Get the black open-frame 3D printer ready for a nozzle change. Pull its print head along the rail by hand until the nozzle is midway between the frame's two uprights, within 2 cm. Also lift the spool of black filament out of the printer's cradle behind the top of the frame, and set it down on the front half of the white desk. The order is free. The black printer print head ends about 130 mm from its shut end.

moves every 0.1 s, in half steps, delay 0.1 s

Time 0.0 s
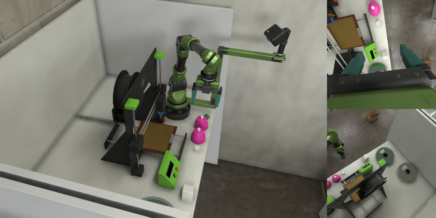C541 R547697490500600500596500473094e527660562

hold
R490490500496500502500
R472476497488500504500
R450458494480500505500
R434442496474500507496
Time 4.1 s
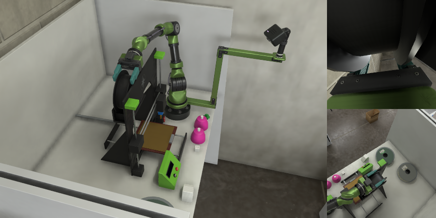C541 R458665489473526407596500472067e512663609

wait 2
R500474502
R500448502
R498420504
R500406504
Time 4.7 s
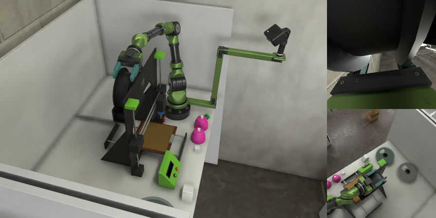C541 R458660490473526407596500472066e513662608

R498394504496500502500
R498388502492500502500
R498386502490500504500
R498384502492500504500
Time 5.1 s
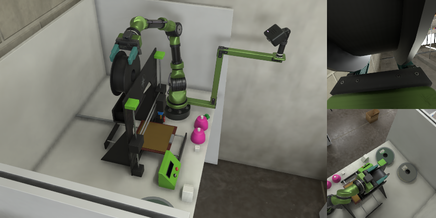C541 R458639490474525407596499473066e515660599

R500386500492502502500
R512394492492504504500
R541436473496508504500
R568478456498512502500
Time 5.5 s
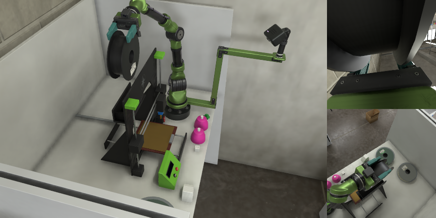C541 R458616490472520406596499472066e516658582

R582502449500512498500
R586514449502512498500
R582524445504514498500
R578530441504516498500
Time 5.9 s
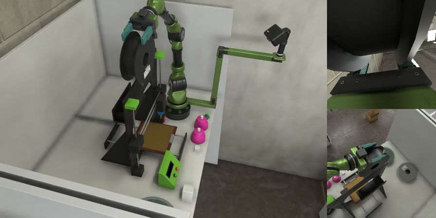C541 R475615479463521409593500462066e518658582

R560544436506520496500
R540560433506524496500
R516574435504528496500
R498580438504528494500
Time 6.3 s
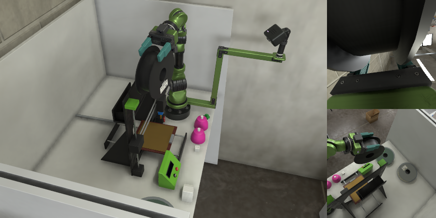C541 R488625465450525417586500449066e522658574

R484584441506528494500
R478586443506528494500
R478586443506528496500
R476584445506528496500
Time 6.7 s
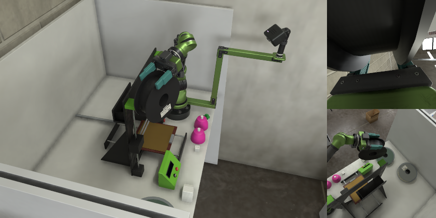C541 R486644451435530430573499431066e526660561

R476584447504526496500
R474588449504526496500
R472590455504526496500
R467590459502524498500
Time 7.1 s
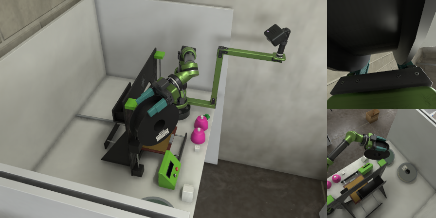C541 R481664439423534446557499418066e530668544

R463590465502522500500
R461592471502520500500
R455592478502518502500
R453592484500516504500
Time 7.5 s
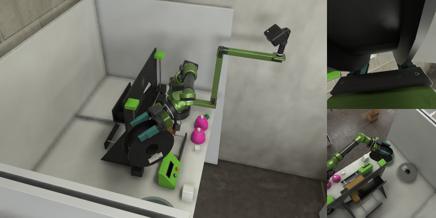C541 R473684431414534461541500409066e531679529

R450592490500514506500
R448590494500512506500
R454592496500512504500
R460594497500510504500
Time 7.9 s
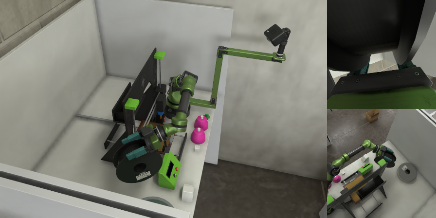C541 R461705428409529471531500405066e530688521

R470594499500506502500
R482594499500504500500
R494586500
R500574502
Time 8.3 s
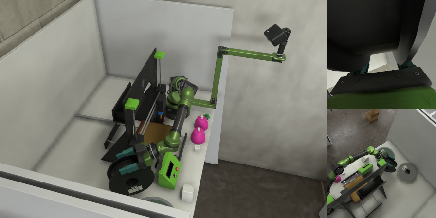C541 R454726427407526476525500403066e529698514

R502552500
R502536500
R500524500
R500522502
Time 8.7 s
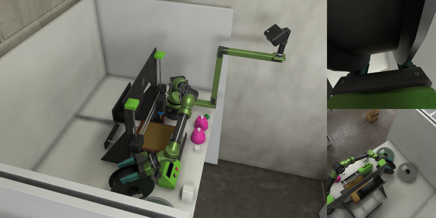C541 R454740427407527476525500403066e530703512

R500514502500502500500
hold
hold
R498500500500500500517
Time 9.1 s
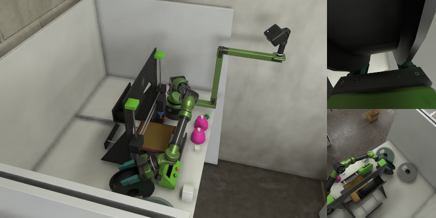C541 R454743427407527476524500403066e531704511

hold
hold
hold
R502504500
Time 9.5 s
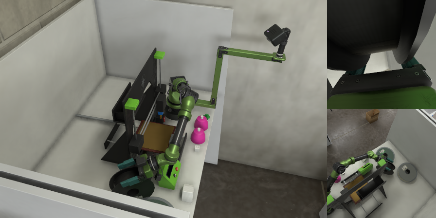C541 R454743427406526476524500403083e531704511

hold
hold
hold
R508480502
R520458507
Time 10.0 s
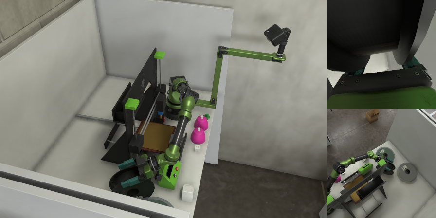C541 R454743427406527476524500403083e531705511

R540440511500502498500
R558432514500506494500
R573438519502512488500
R583450527503514484500
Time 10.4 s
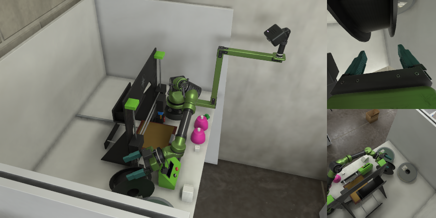C541 R462731429407528478523500403083e534697515

R585462541503516484500
R580472557502518486500
R567482574502516488500
R555492590502514492500
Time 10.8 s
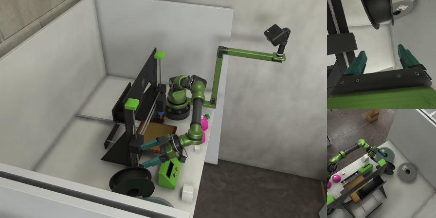C541 R480722438409539489511499401083e541691521

R543502600500514494500
R535506601500514494500
R532508603500514494500
R532508605500514494500e492448568
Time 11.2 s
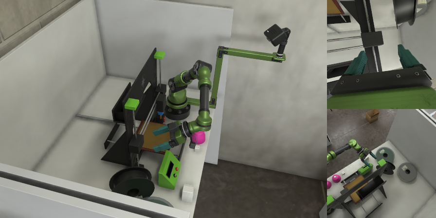C541 R490721456410544497503499400083e547679535

R532508605500514494500e468448565
R534508603500514496500e458454561
R534506603500512496500e456460559
R532506603500512496500e458466557
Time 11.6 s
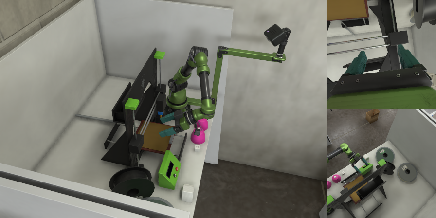C541 R498723481413548506493499400083e542667550

R532506603500514494500e464474555
R532508603500514494500e466478553
R528508603500514494500
R522508605500514494497
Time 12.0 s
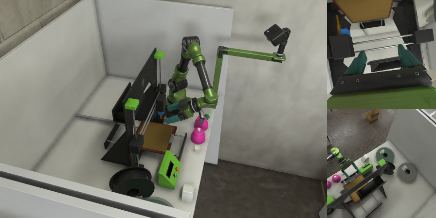C541 R505724503415552513485500401083e533661563

R516508605500512494500
R511508600500512494500
R505508582498512494500
R502508558498508496500
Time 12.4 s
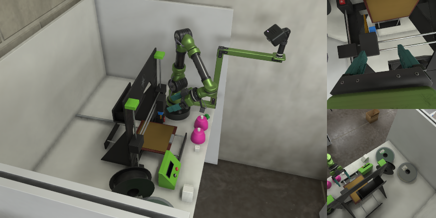C541 R509726526419556520476500403080e525658576

R499504532
hold
hold
hold
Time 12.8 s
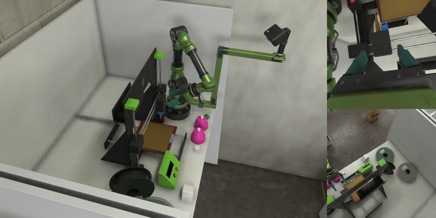C541 R509727534421557522473500404080e521658581

R484512505
R468524509
R460530513
R458532513
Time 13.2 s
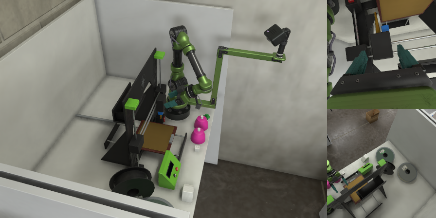C541 R505730535421557522473500404080e520658582

R466526509
R476516507
R488508504
hold
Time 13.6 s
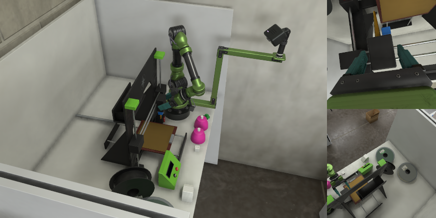C541 R498735537421557522473500404080e519658583

hold
R500500500500502500467
hold
hold
hold
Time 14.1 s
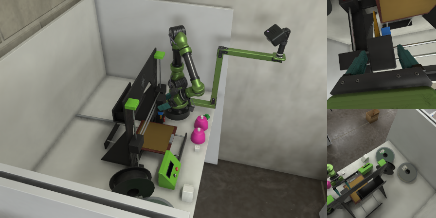C541 R498735537421557523472500404080e519658583

hold
hold
hold
hold
R493500476
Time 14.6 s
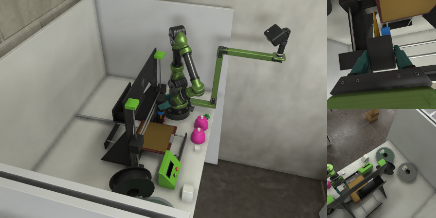C541 R498735537421557523472500404064e519658583

R486500449
R481500427
R477500415
R477500415
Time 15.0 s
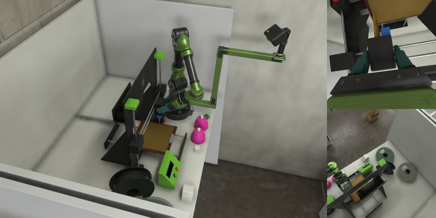C541 R495735527421557523472500404064e523658576

R479500425
R484500447
R491500470
R496500486
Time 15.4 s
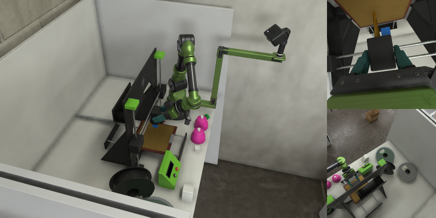C541 R491735512421557523472500404064e529660564

hold
hold
hold
R500500500500498500516
hold
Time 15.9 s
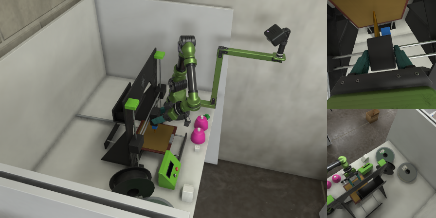C541 R490735510421557523472500404064e530661562

hold
hold
hold
hold
R508492498
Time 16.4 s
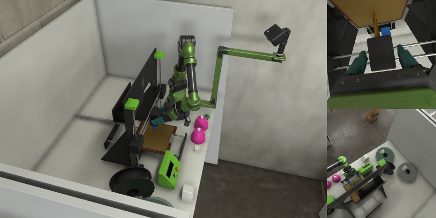C541 R490735510421557522473500404080e530660563

R524482493
R542470487500500500507
R559458482
R567452480500500500512
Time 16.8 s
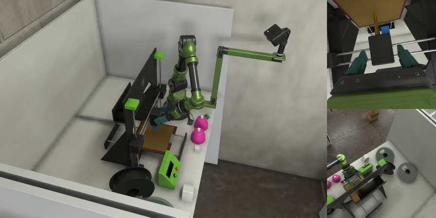C541 R495731509421557522473500404080e530660563

R567452482
R559458484500502500507
R544468488
R526482493
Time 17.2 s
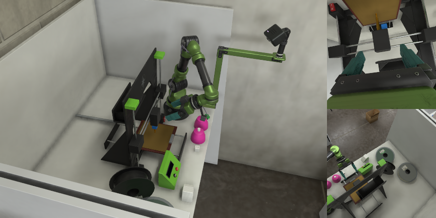C541 R509721505421558522473500404094e534661562

R510494496
hold
hold
hold
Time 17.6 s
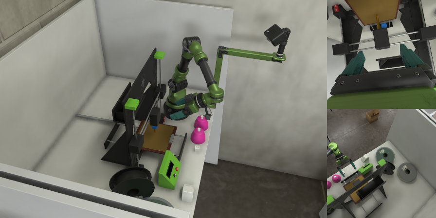C541 R513719504421558522472500404094e535662561

hold
hold
hold
hold
